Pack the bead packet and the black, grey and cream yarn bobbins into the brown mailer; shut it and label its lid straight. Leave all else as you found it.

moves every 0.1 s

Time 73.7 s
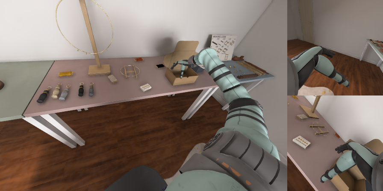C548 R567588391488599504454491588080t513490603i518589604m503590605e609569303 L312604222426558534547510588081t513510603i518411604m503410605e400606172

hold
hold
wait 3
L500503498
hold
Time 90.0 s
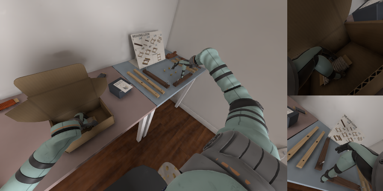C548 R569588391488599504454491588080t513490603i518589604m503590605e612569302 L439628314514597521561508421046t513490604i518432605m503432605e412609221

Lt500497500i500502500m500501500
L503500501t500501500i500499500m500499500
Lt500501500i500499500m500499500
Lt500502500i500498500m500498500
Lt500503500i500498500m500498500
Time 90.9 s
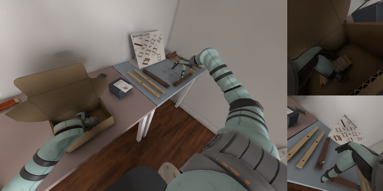C548 R569588391488599504454491588080t513490603i518589604m503590605e612569303 L440629315514597521561508421062t513498605i518423605m503424605e413609223

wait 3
Lt499501499
hold
L501498499t499500499
L501488499t499499500
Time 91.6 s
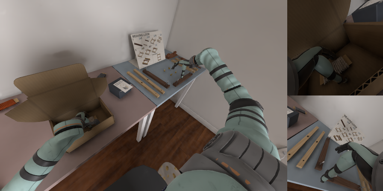C548 R569588391488599504454491588080t513490603i518589604m503590605e612569302 L439628314514597521561508421067t513502604i518423605m503423605e413609223

L501476499500500500500t500498500
L502465499t500497501e499490515
L502459499500500499500t500501500i500497500m500497500e498489517
L499463496502499494500t500503500i500495500m500495500e496492509
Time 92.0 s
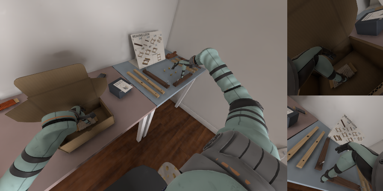C548 R569588391488599504454491588080t513490603i518589604m503590605e612568302 L439613314517596522562507422068t512501604i518421605m503421605e413607227

L496469491505498489500
L490474484507498486500
L484480476508499484500
L478484469508499484500
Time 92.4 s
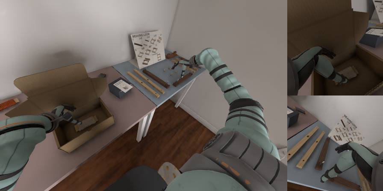C548 R569588391488599504454491588080t513490603i518589604m503590605e612569302 L434602306537587532564501423074t513504604i518418605m503418605e410608220

L473487463508498485500
L469490460508498486500
L467493460507499487500
L464495461507499487500e499503448
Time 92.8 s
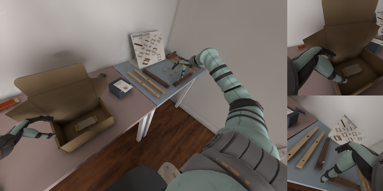C548 R569588391488599504454490588080t513490603i518589604m503590605e612569303 L420598290553573543566496425074t513504604i518418605m503418605e404610197

L462497463507499488500e505503452
L460498466507499490500e506500460
L457499470507498490500e506499469
L454500477507498491500e504499483
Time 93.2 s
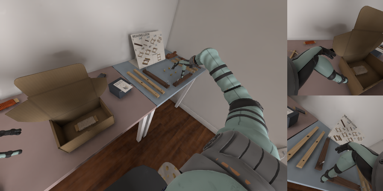C548 R569588392488599504454490588080t513490603i518589604m503590605e612569303 L402596276563559551566493425074t513504604i518418605m503418605e406610176

L451500485507498492500e500499497
L452499500507497493500e494499515
L455499516507497495500e490499531
L464501530505496498500e489499542
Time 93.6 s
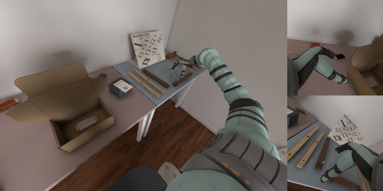C548 R569588392488599504454490588080t513490603i518589604m503590605e612569303 L383596278567547558568494427074t513504604i518418605m503418605e405610179

L473502541504496500500e491499549
L482504547503496501500e494498552
L489506550502495503500e498497552
L495510551501495505500e503497551
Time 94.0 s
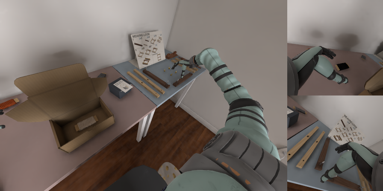C548 R569588392488599504454491588080t513490603i518589604m503590605e612569303 L372598300562545564572499431074t513504604i518418605m503418605e403609197

L500513551500495505500e506496550
L504516550499495506500e509496547
L507520547499495507500e512496543
L511526543499495507500
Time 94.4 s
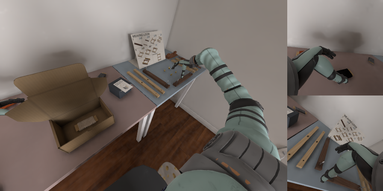C548 R569588391488599504454491588080t513490603i518589604m503590605e612568302 L372605319556549567575503434074t513504604i518418605m503418605e407608215

L513529537498495508500
L514527527498495507500
L512521516498496505500
L508511508
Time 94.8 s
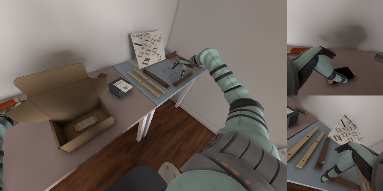C548 R569588391488599504454491588080t513490603i518589604m503590605e612568302 L376618331547555569579509439074t513504604i518418605m503418605e413609223

hold
L503499500500500501500
hold
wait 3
L502498498
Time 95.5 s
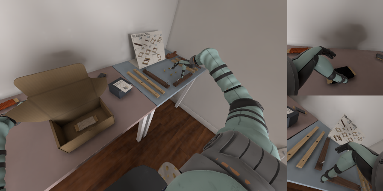C548 R569588391488599504454491588080t513490603i518589604m503590605e612568302 L377618332546555569579509439074t513504604i518418605m503418605e413609223

hold
L502498498
hold
hold
L504506503
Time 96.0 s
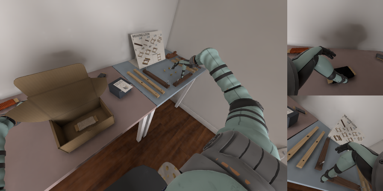C548 R569588391488599504454491588080t513490603i518589604m503590605e612568302 L376619331546555569579509439074t513504604i518418605m503418605e413609223

L507513506
L508516508500499500500
L508516508t500496500i500503500m500503500
L508516508t500490500i500508500m500509500
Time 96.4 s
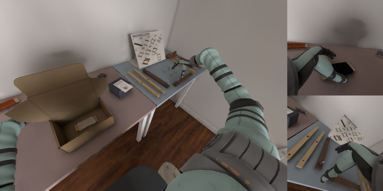C548 R569588391488599504454491588080t513490603i518589604m503590605e612568302 L379626335546555569579509440070t513501604i518420605m503419605e416609226

L507514506t500487500i500512500m500512500
L505507503t500487500i500511500m500512500
Lt500489500i500511500m500512500
Lt500496500i500501500m500502500
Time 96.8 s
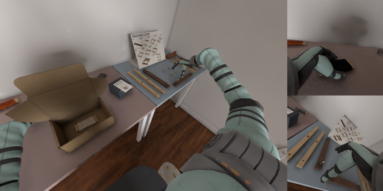C548 R569588391488599504454490588080t513490603i518589604m503590605e612569303 L380629337546555570579510440047t513490604i518431606m504431605e417609227

Lt501493500i500503500m499501500
Lt501488499i500506499m499502499
hold
Lt500487498i499509499m499504499
hold
Lm499505500
hold
L502498499
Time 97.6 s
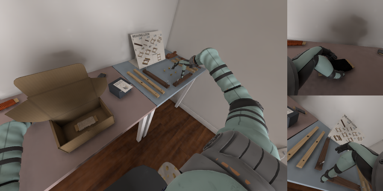C548 R569588391488599504454490588080t513490603i518589604m503590605e612569303 L380629337546555570579510440046t513488604i518430605m504430605e417609227

L502490499
L502479498
L501472495498500495500t501487499m501507499
L499469490496500490500
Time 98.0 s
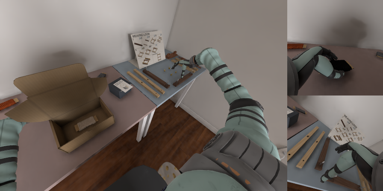C548 R569588391488599504454491588080t513490603i518589604m503590605e612568302 L380622336547555569580506440043t513487604i518434605m503430606e416608227

L496467479494500488500
L493465469494500487500
L492466463495501489500
L493469459495502491500
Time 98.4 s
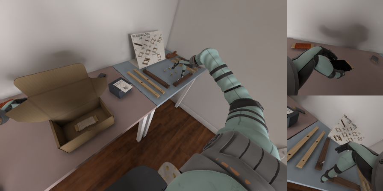C548 R569588391488599504454491588080t513490603i518589604m503590605e612568302 L377610327556551565580489441043t513487605i518434605m503430606e409607221

L493471457495501492500t499488498m501508499
L494472456496501493500
L496474455496502494500e484493479
L498475454496503495500e485492478
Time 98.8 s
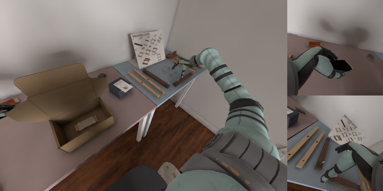C548 R569588391488599504454491588080t513490603i518589604m503590605e612568302 L374596305562549561577475441043t512487605i518434605m503430606e402606209

L501475454497503496500
L504475454497503497500
L509477454496503498500
L515478456496504499500
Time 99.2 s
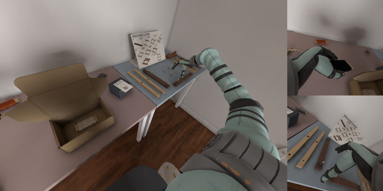C548 R569588391488599504454491588080t513490603i518589604m503590605e612569302 L375586286566550556574469441043t512487605i518434605m503430606e396602193

L525481462497505502500e494491473
L536486470498506504500e499496479
L545492484498507506500e501499490
L549499499499508508500e502503503
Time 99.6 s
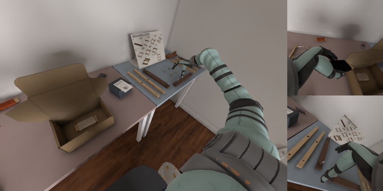C548 R569588392488599504454490588080t513490603i518589604m503590605e612569303 L389581273566556550572471437043t512487605i518434605m503430606e395599182

L549504511500508509500e503507516
L548507519500507510500e505510525
L546510524501507510500e507511532
L543511527502507509500e511513536
